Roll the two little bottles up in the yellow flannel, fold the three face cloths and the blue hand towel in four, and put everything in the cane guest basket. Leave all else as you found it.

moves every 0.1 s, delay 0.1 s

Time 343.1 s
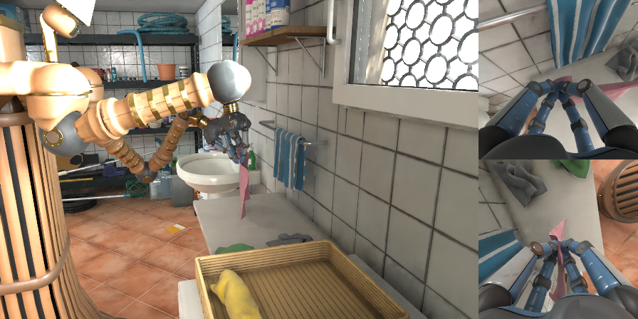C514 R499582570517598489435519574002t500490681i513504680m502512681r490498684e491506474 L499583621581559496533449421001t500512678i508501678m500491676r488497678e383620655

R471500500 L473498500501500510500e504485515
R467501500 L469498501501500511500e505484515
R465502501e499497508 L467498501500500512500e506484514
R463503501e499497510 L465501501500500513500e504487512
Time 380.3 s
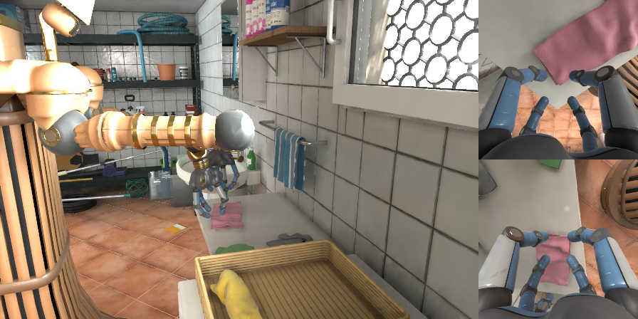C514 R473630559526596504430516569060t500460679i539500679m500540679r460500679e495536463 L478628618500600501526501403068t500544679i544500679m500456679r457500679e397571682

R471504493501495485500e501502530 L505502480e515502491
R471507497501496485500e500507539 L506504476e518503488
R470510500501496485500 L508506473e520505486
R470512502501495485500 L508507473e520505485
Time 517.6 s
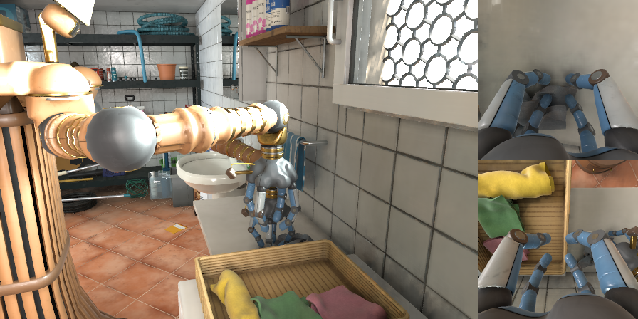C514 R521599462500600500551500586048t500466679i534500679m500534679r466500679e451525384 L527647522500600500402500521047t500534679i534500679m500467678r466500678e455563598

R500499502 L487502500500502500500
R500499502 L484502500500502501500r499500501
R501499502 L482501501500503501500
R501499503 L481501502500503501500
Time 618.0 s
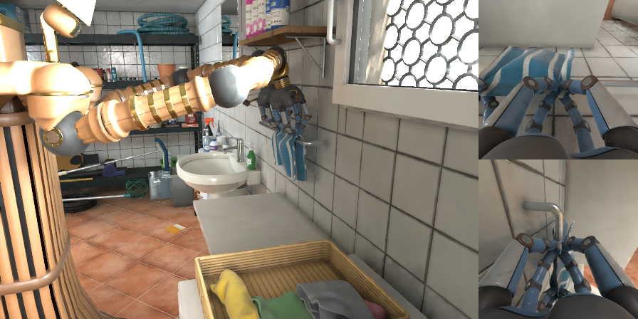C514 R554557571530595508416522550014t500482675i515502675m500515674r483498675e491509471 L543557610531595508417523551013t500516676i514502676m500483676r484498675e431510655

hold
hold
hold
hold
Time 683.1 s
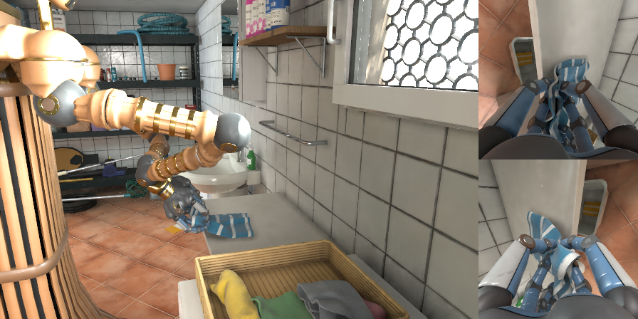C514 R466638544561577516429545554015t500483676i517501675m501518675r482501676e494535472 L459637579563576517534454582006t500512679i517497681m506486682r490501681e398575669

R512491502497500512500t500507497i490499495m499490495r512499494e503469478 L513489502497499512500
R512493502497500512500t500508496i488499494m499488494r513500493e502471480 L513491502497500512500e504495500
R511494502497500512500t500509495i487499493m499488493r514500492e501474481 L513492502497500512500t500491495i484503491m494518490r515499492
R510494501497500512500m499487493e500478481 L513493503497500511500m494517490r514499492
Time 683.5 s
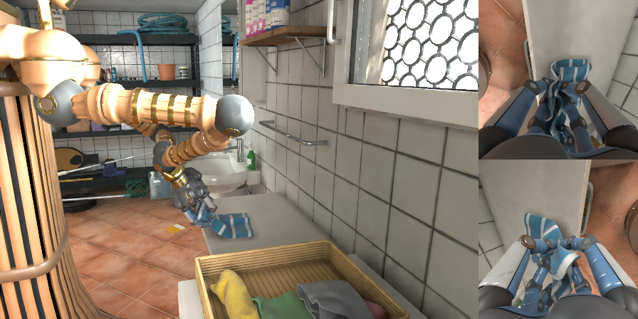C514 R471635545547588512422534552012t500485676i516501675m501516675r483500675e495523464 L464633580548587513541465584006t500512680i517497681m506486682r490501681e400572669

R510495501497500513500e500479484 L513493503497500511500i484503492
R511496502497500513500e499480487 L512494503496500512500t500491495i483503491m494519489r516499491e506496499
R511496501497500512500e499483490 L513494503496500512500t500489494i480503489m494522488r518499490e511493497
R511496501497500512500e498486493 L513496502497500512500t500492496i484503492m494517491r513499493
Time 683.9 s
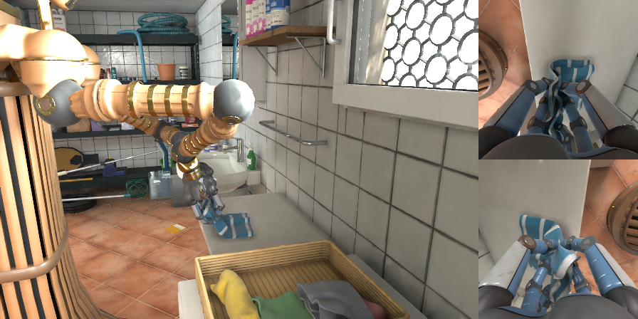C514 R475634546530595508417522551012t500485676i515502675m501516675r483500675e494515459 L470631581531595508546478586006t500511679i517497681m506485682r490501680e404569669

R511497502497500512500t500507496i489498494m499489494r512500494 L513496502497500511500t500491495i483503490m494519489r515499491
R511498502497500512500t500509496i487498493m499488493r513500493 L513497503497500511500t500492496i485503492m494518491r513499493
R511498501497500512500t500507496i489498494m499489494r512500494 L513498503497500512500
R511499502497500512500t500506497i491498494m499491495r510499495 L513499502497500512500
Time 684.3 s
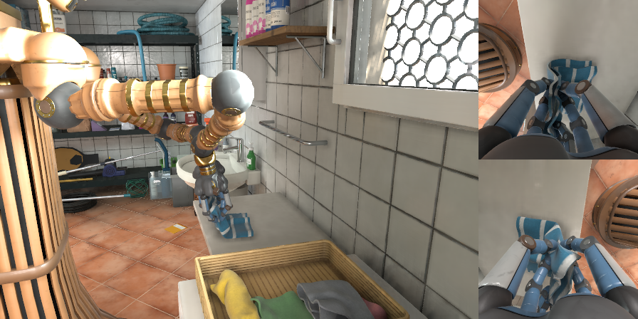C514 R480633547512599503414509550012t500485676i515502676m501516675r483501675e494512457 L475630582514599504549490586006t500511679i517497681m506485683r490501680e410567666

R511500502497500512500t500505498i493498496m499492497r508499497 L513500503497500511500m494518490
R510501502497500512500t500502499i497498498m498497499r504499499e501508503 L513501503497500511500
R510501502497500512500e501509505 L513501503497500512500
R510502502497500512500e501513506 L513502503497500512500e516495486
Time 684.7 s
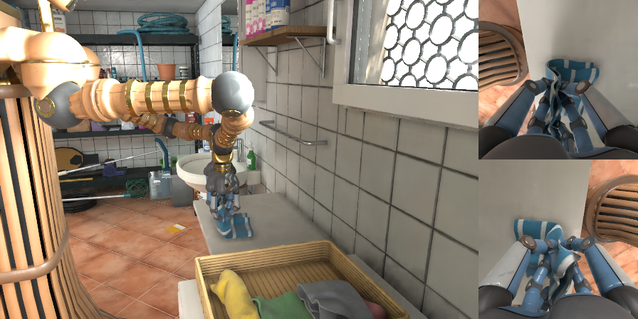C514 R484633548494600498413495550013t500484677i516502676m501517676r482500676e494514458 L481630583495600499550503586006t500511679i517496681m506485683r490500680e417565662

R511502502497500512500t500503499 L513503503497500511500
R512502501497500511500 L514502503497500511500i483504491m494519489r514500492
R511504501497500511500m499496498 L513505502497500512500
R511505502497500511500 L515506502497500511500i484504492m494518490
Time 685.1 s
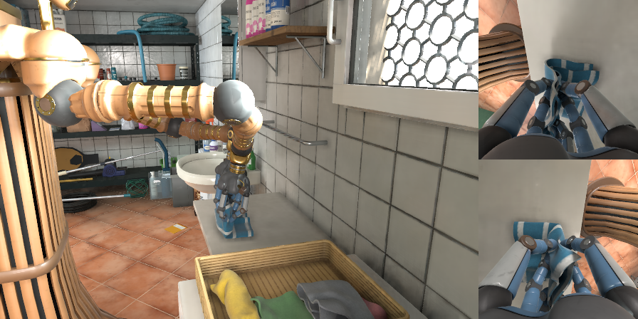C514 R489634548476597494416482550013t500484677i516502676m501517676r482500676e495521460 L487632584477597494548517586006t500510679i517496682m506485683r490500680e424564655

R511507502496500512500 L514508503497500511500r513500493
R511508503496500512500 L514510503497499511500
R512508503497500511500e499521523 L513511503498500511500
R510508502497500509500e499518524 L511512502498500509500
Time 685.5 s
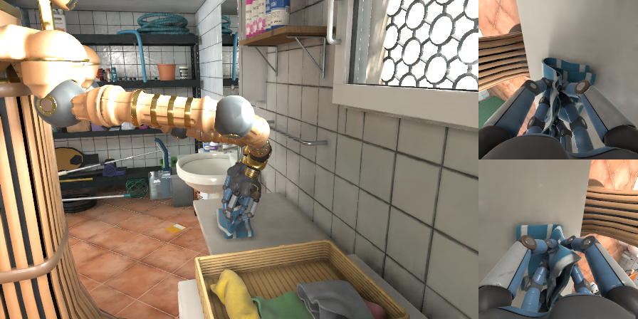C514 R494637550458590489420469552013t500484677i516502676m501517676r482500676e495531468 L493636585460591489543530585006t500510679i517496682m506485683r490500680e432563644

R507507501498500507500e499517522 L509510501498500507500t500491495i482504490m494520489r515500492
R504505501498500506500 L506508501499500505500t500493496i484504491m494518490r513500493
R503502500499500504500 L503505501500500503500
R501501500 L500502500500500502500
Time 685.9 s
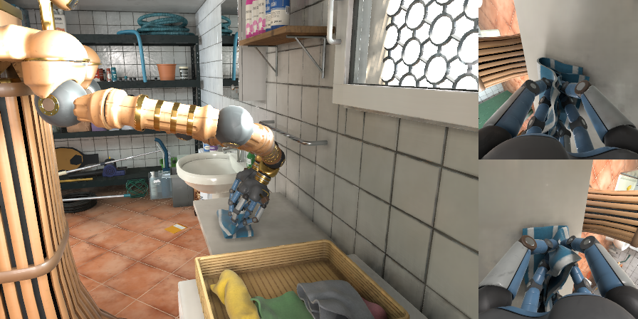C514 R497640550448584486424462553013t500484677i516502676m501517676r482500676e494536473 L496640586450585486540537584006t500510679i517496682m506485683r490500680e437563636

hold
L499499500
hold
hold
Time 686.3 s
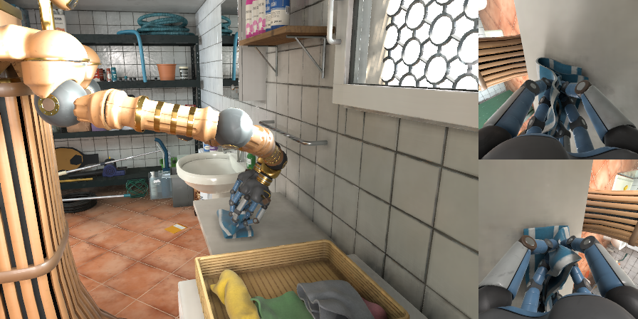C514 R497640550448584486424461553013t500484677i516502676m501517676r482500676e494536474 L497640586449585486540537584006t500510679i517496682m506485683r490500680e437563636

hold
R498498499500500499500 L498498500500500499500
R496496499500500498500 L496496500500500498500
R494493498501500497500 L495494499501500496500e498495508
R492492498501500496500 L493493499501500496500e498491511
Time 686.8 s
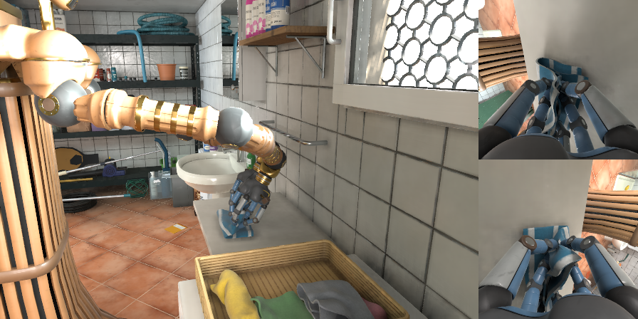C514 R496640550449585486424463553013t500484677i516502676m501517676r482500676e494534471 L496640586451586487540536584006t500510679i517496682m506485683r490500680e436562639

R491493498501500495500 L492492499501500496500t500492496i483504491m494519490r514500492e496491513
R488495498501499496500 L491495498501500496500t500491495i481504490m494522488r517500491e495494512
R487497498501500496500 L490496499501500496500t500489494i479504488m494524486r519500489e494497511
R486498497501500497500 L488497499501500497500t500491495i481504490m494522488r517500491e493500510
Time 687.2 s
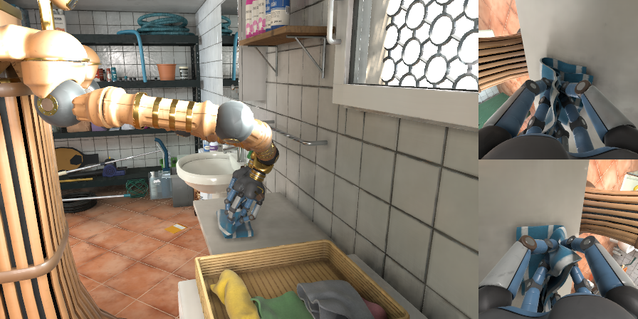C514 R492637549455589488421467552013t500484677i516502676m501517676r482500677e495530467 L493638585457590489543531585006t500510679i517497682m506485683r490500680e433560646

R486499498501500498500 L489498499501499497500t500492496i483503491m494519490r514500492
R488499498501500498500 L491499499t500493496i484503491m494518490
R494501499500500501500 L495501499499500502500t500491495i482504490m494521489r515500491
R499503500499500504500 L499503500498500504500t500493496i484504491m494518490r513500492
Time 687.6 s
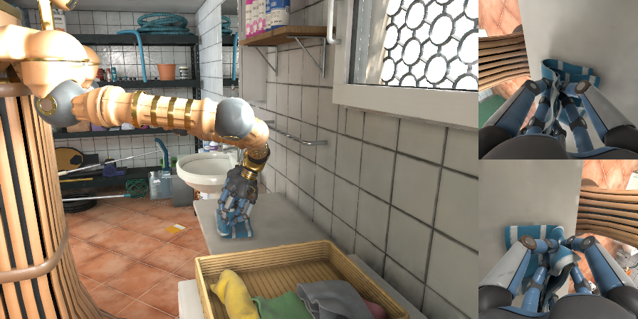C514 R487637548458590489420469551013t500484677i516502676m501517676r482500677e494529464 L489637585460591489544529585006t500511679i517496682m506485683r490500680e430561649

R502506500498500505500 L503506501498500505500
R503507500498500505500 L504507501499500505500
R503506500499500504500e499509511 L504506501500500504500
R502504500500500503500 L502504500500500502500
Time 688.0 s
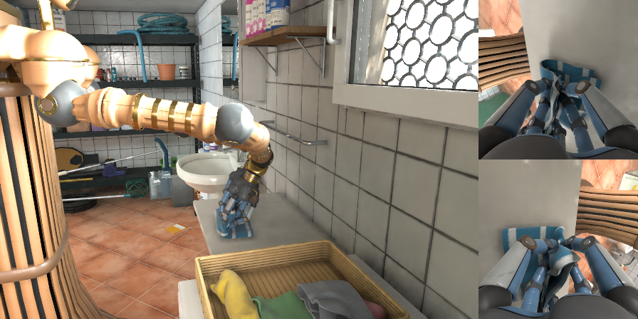C514 R489640549452587487422465552013t500484677i516502676m501517676r482500677e494533468 L491640585453588487541534584006t500511679i517497682m506485682r490500680e433561644

R500501500 L500501500500500501500
hold
L499499500
hold
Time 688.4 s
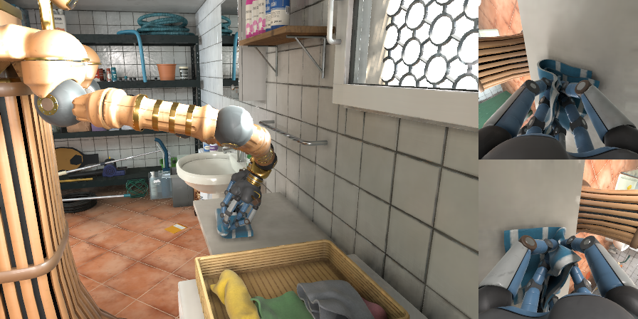C514 R489641549450586487423463552013t500484677i516502676m501517676r482500677e494534469 L491641585452587487540535584006t500511679i517497682m506485682r490500680e434562643

hold
R500499499 L499499500r513500493
Rt500498500i501498500m499501499r501500499 L499498500t500500498i492503494m494510493r505500496
R500498499t500490501i510498502m499509501r492500501 L499498501t500513500i505503497m494494496r489500499
Rt500484501i515499502m499515502r486500502 L500498501t500521500i514503497m494484496r479499499
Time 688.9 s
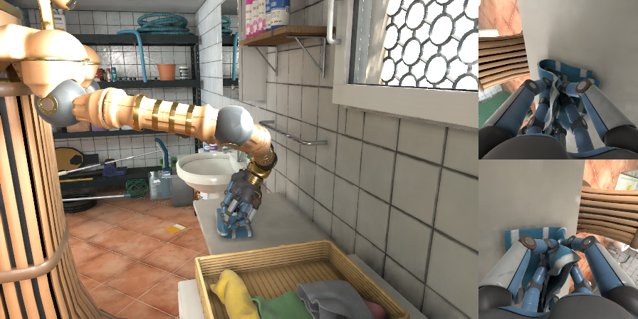C514 R490641548450586487423463552019t500481677i519500676m501519676r480500677e494534468 L491641585452587487540535584010t500514678i518497680m505484681r488501679e434561643

R500498500t500485501i514500502m499514502r486500502 Lt500519501i516503499m495482498r478499500
Rt500492501m500509502r491500502 L499498500t500512500m498485500r483499500
R499498500i504500501r497500501 L499498500t500504500i506500500m500493500r493500500
R499498500 L499497500i501500500m500499500
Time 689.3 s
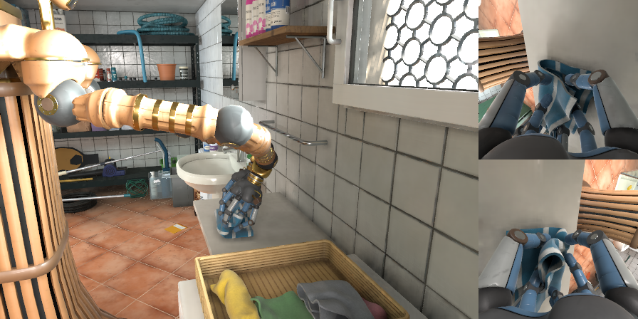C514 R490640548450586487423463552047t500467679i532500678m500532679r467500679e494534468 L491640585452587487540535584047t500534679i533500679m500467678r466500678e434561643

R500498500 Lt500499500r501500500
R500498500t500501500 L499498500t500497499i496500499m500503499r503500499
Lt500493497i490500496m500509496r509500496
Lt500490496i486500494m500513495r513500495
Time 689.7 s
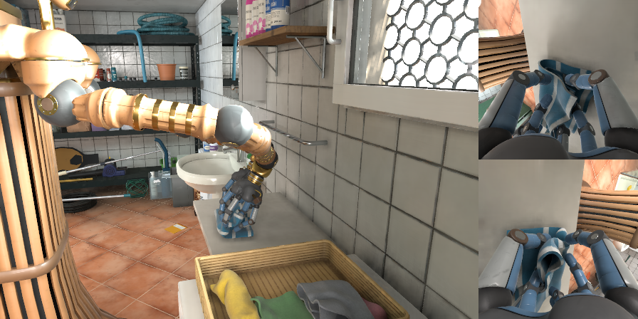C514 R490640548450586487423463552046t500467679i533500679m500533679r467500679e494534468 L491640585452587487540535584044t500532678i531500678m500468678r468500678e434561643

Lt500493498i490500496m500509497r509500497
Lt500498499i497500499m500503499r503500499
R499499499 Lt500501502i502500502m500498502r498500502
Lt500503502i504500503m500496503r496500503
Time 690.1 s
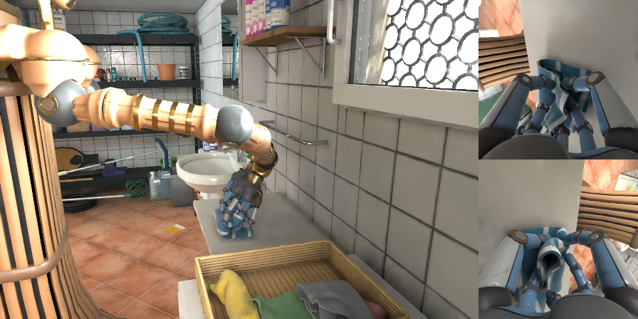C514 R490640548450586487423463552046t500468679i533500679m500533679r467500679e494534468 L491640585452587487540535584027t500525676i521500674m500478674r477500675e434561643

Li505500503m500495503r496500503
Lt500501501i503500502
Lt500501501i502500501r498500501
Li502500501
Lm500499501
Lr499500501
L499499500m500499501r498500501
R501499501500500499500 L501499500500500499500
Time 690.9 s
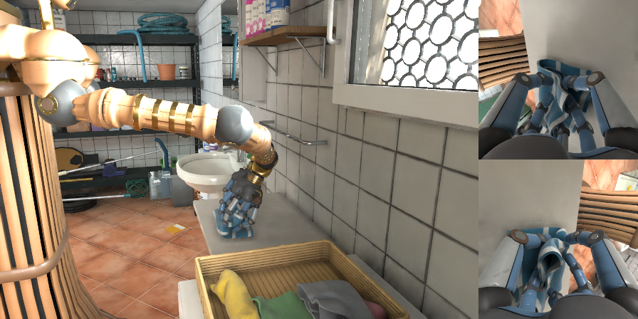C514 R490640548450586487423463552046t500468679i533500679m500533679r467500679e494534468 L491640585452587487540535584035t500527678i526500678m500472678r472500678e434561643

R504499501500500498500 L503499501
R506499501500500497500 L506499502501500498500
R508499501501500497500 L508499502501500497500
R510499502501500497500 L509498502501500496500
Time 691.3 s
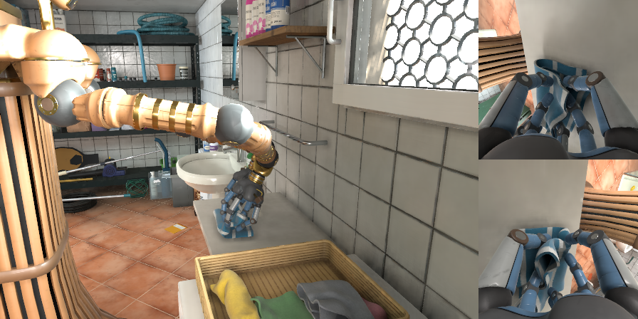C514 R493640549453587487422465552046t500468679i533500679m500533679r467500679e494533469 L494640586454588488541534585036t500527678i526500678m500472678r471500678e434561642

R512499502501500496500e501498507 L510498503501500495500
R513499502501500495500e501496506 L511498503501500495500
R514499502501500495500e500498504 L511498503501500495500
R514498502502500495500e501498505 L512497503501500495500
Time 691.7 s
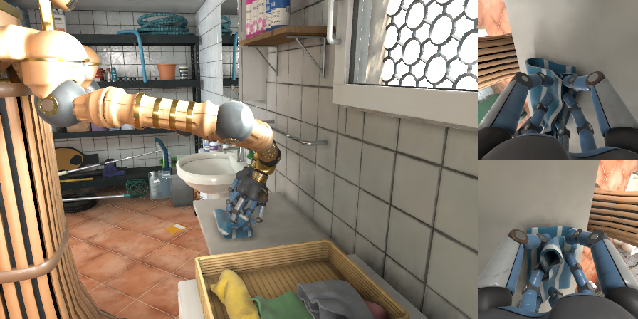C514 R499640550458590488420469552046t500468679i533500679m500533679r467500679e495531469 L499639587460591489543530585036t500527678i526500678m500472678r471500679e435559642

R514498503502500494500 L512498503502500494500
R514498503502500494500 L512498502502500494500t500506501i506500501m500495500r496500500e505493497
R514497502502500494500 L511496503502500494500
R514495502501500493500 L511494504501500493500
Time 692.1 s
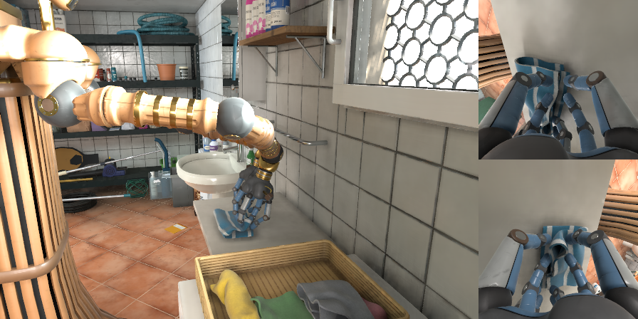C514 R507639551466594491417475551046t500468679i533500679m500533679r467500679e495528469 L506638589468594492546523586043t500532679i531500678m500469678r469500678e436556643

R513493502502500493500 L509493504501500493500t500501500
R512488503502500492500 L509488504502500492500
R512484501502501491500 L508484504503500492500
R507482499502500492500e500481493 L503481504502500492500
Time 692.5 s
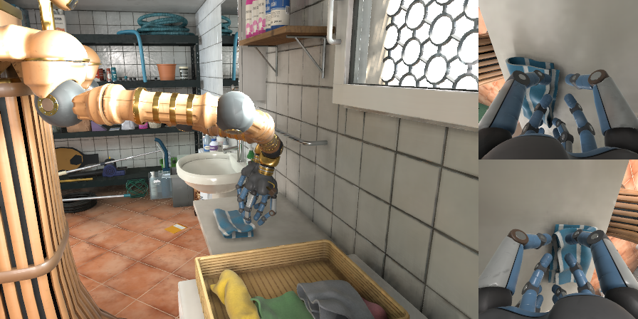C514 R513635552478597494415484550046t500468679i533500679m500533679r467500679e495523467 L511634591479598495548515586046t500533679i532500679m500467678r468500679e435553646

R502481497503500492500 L498480504502500491500
R497480494503500491500 L492480504502500491500
R493479490502500491500 L486479505502500492500
R490480488502500492500 L483480505502500492500e486492521
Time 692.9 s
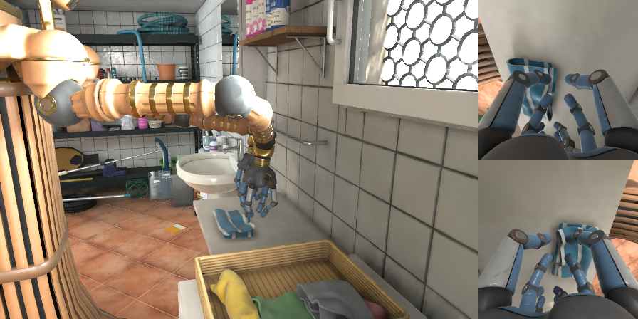C514 R513627550491600498414493550046t500468679i533500679m500533679r467500679e494513460 L509625593492600498550506587046t500533679i532500679m500467678r468500679e429550656

R489483488502500494500 L483483505502500494500
R491487491501500496500 L485488504501500496500
R493491494501500498500e498491494 L489492502500500498500
R496496497500500499500 L494495501500500499500
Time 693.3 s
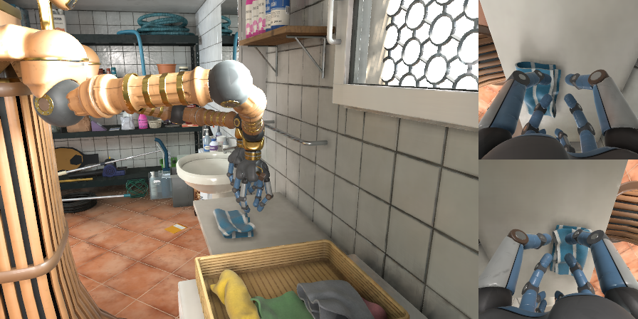C514 R510621546498600500413498550046t500468679i533500679m500533679r467500679e493505453 L503620594500600500550500587046t500533679i532500679m500467678r468500679e424548663

hold
hold
R499499499
R498499499t500497500i503500500m500503500r497500500 Lt500503500i503500500m500497500r497500500
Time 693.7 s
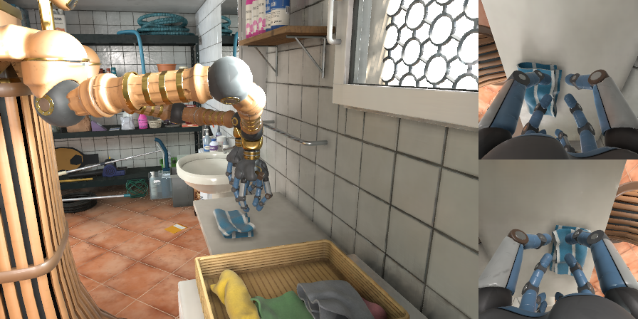C514 R510621546498600499413499550046t500468679i533500679m500533679r467500679e493505453 L503619595500600500550500587046t500533679i532500679m500467678r468500679e423548663

R492499498501500498500t500492500i508500500m500508500r492500500 L499500499t500508500i509500500m500492500r491500500
R485501496502500495500t500487500i513500500m500513500r487500500 L499500499500501500500t500508500i509500500m500492500
R477502493502500492500t500486500i514500500m500514500r486500500 L499501497500502500500
R472503491502500490500e498491495 L499501496500502500500
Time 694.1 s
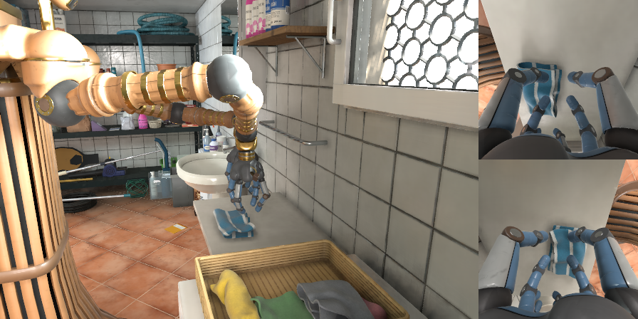C514 R504621544505600502413504550070t500455679i544500679m500544679r456500679e492502451 L503620594500600500551500586062t500541679i541500679m500459678r459500679e424548663

R467505490503500488500e498491496 L498502495500502500500t500501500
R465506491504500487500e499497497 L498503494500502500500
R464507491503500487500i501500500 L499503492500502500500
R464507493503500487500 L499502492500502500500
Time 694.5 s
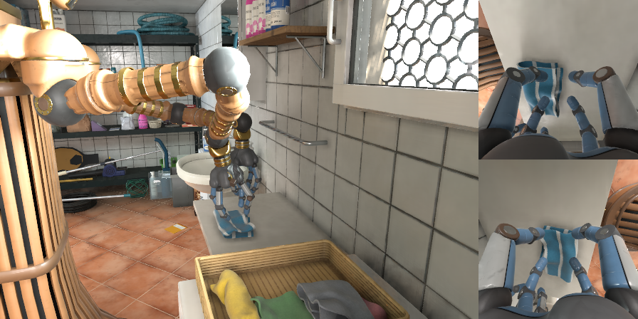C514 R492623541522597506415516550080t500450679i549500679m500549679r451500679e491500449 L502621592500600500553500585063t500542679i542500679m500459679r459500679e424549662

R462509498504500487500 L499503491
R460509503503500487500 L499503490
R461509508503500486500 L498503489
R462510514503500486500 L498503488
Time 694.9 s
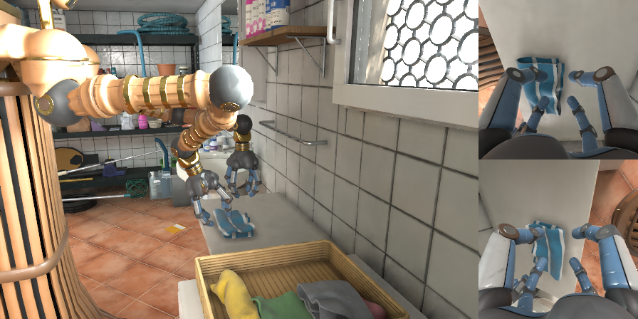C514 R474627541543589512420531552080t500450679i550500679m500550679r451500679e494514458 L502623587500600500555500584064t500542679i542500679m500459679r459500679e427550659

R468511518503500487500e503541553 L498503486
R475512520503500487500e499539555 L497504483
R480513524503500487500e495538554 L495505478e510502488
R482513527503500488500e491536554 L494506474
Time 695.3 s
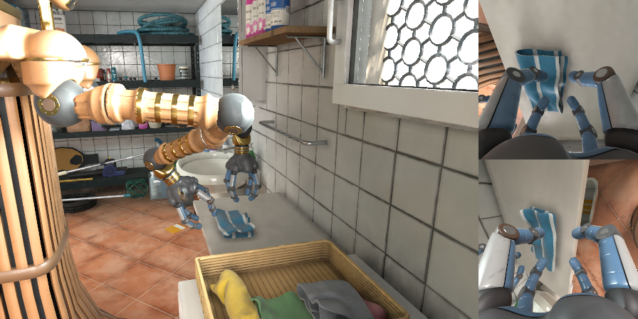C514 R464632549557580516427542553080t500450679i550500679m500550679r451500679e495527475 L502625581500600500554500584064t500542679i542500679m500459679r459500679e429551656

R484514527502500489500 L492507472
R486514527502500489500 L490509472
R489514525503500491500 L491510476
R492515522502500493500 L492511481
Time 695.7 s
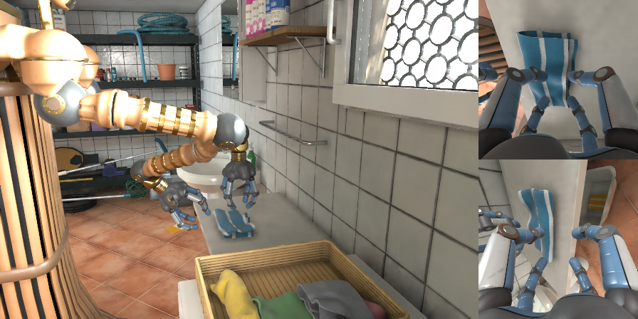C514 R458637561570569519434551555080t500450679i550500679m500550679r451500679e490542498 L498628569500600500555500584064t500542679i542500679m500459679r459500679e432553650

R497515519502500494500 L492512484
R499515517502500495500 L493513487
R501514515501500496500e493508515 L494513490
R503512511501500497500 L495512493
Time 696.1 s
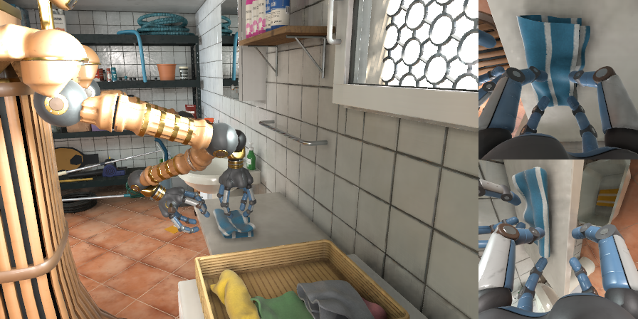C514 R458644570575562520439555557080t500450679i550500679m500550679r451500679e484551509 L496634563500600500555500584064t500542679i542500679m500459679r459500679e433557646

R503508507 L496509495
R502505504500499499500 L497506497
R501503502
hold
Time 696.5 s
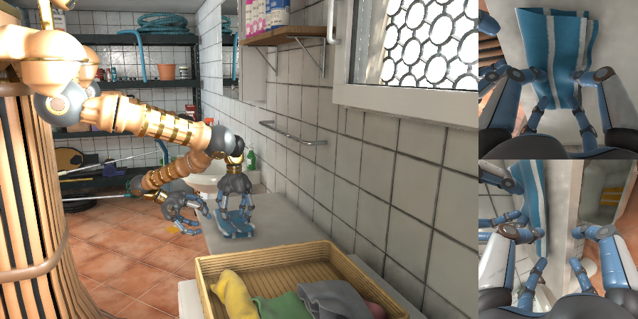C514 R459648573577560521440557557080t500450679i550500679m500550679r451500679e482553513 L494638561500600500555500584064t500542679i542500679m500459679r459500679e433560645

hold
hold
L499501499
L499503499
L499504499
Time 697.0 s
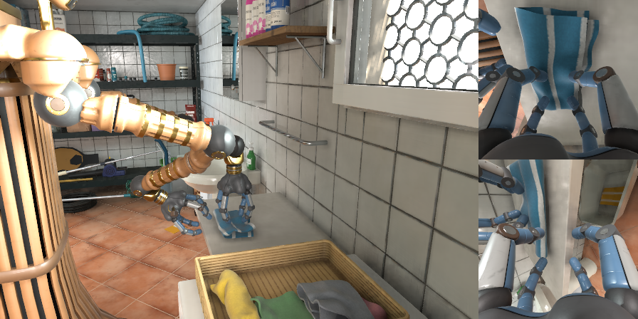C514 R459648573577560521440557557080t500450679i550500679m500550679r451500679e482553513 L494638561500600500555500584064t500542679i542500679m500459679r459500679e433560645

L499505499
L499507500
L499508500
L499507500
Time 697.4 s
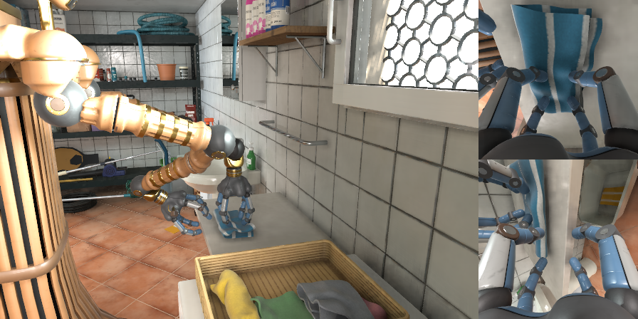C514 R459648573577560521440557557080t500450679i550500679m500550679r451500679e482553512 L494642561500600500555500584064t500542679i542500679m500459678r459500679e432562644

L499505499
L499504499
hold
hold
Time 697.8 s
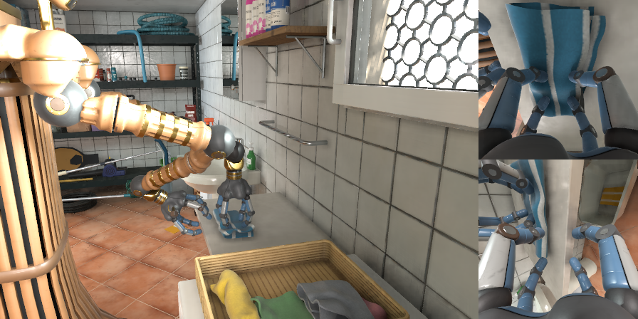C514 R459648573577560521440557557080t500450679i550500679m500550679r451500679e482553512 L494644561500600500555500584064t500542679i541500679m500459678r459500679e432563644

L499501500
Lm500499501
Lr499500501
Li501500501
L499501499
Lm501500500
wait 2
Li502500501r499499500
L500502500
L501502500500497500500e502499498
L502502501500493500500i502501500r499500500
L504501503500489499500
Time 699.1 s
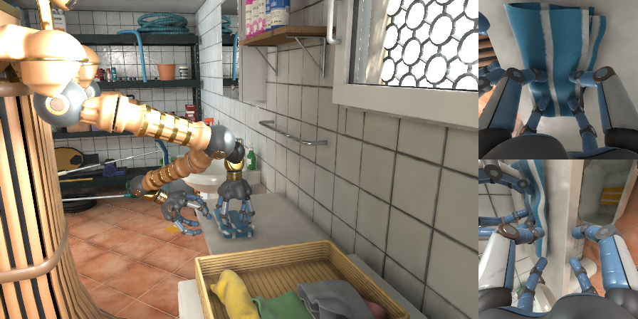C514 R459648573577560521440557557080t500450679i550500679m500550679r451500679e482553512 L495644561500600500552500586063t500541679i542500679m501458679r459499679e433563644

L506501504500487499500
L508501506500486500500
L509501507500485500500m499500500
L509501508500485500500r498502501
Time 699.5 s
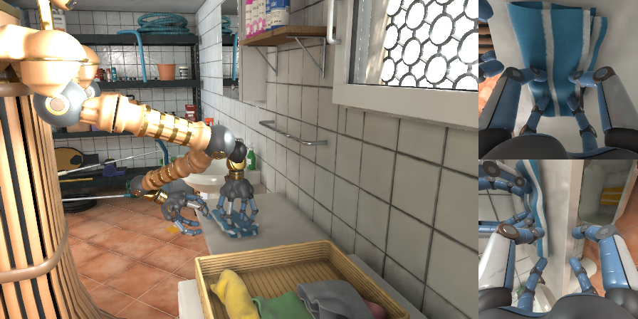C514 R459648573577560521440557557080t500450679i550500679m500550679r451500679e482553512 L498644563500600500534500594063t500541679i543500679m501458679r459499678e432564644

L509501509501486500500i500500501
L510501510501486499500t500501500m498499500
L509501509500485499500e500501499
L508501508500485500500
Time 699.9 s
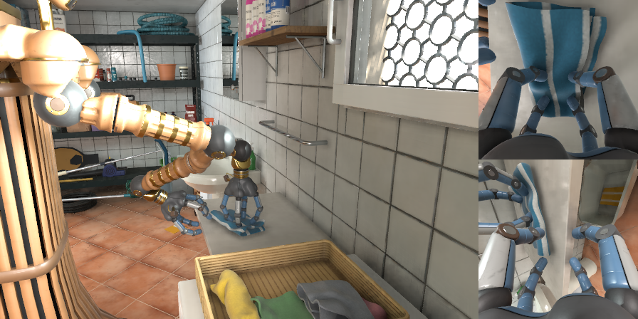C514 R459648573577560521440557557080t500450679i550500679m500550679r451500679e482553512 L502644567500600500513500599063t500541678i542500679m500458679r458500679e431565643

L507501508500486500500t500502501i499500500
L506502508500486499500
L506501509500485499500i500500499
L506501509500485500500
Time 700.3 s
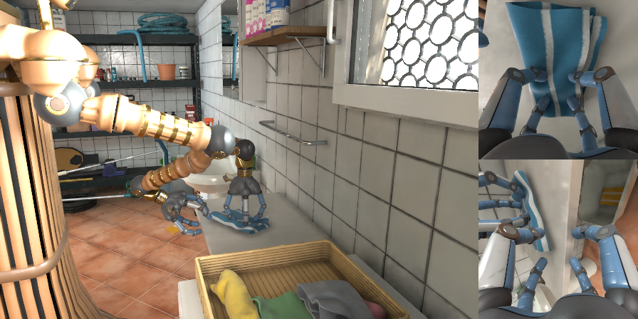C514 R459648573577560521440557557080t500450679i550500679m500550679r451500679e482553512 L505644571500600500491500600064t500542679i542500679m500458679r458500679e430567644

L506501509501486500500
L506501509501486500500
L505501509500485500500
L504501508500485499500e499502501
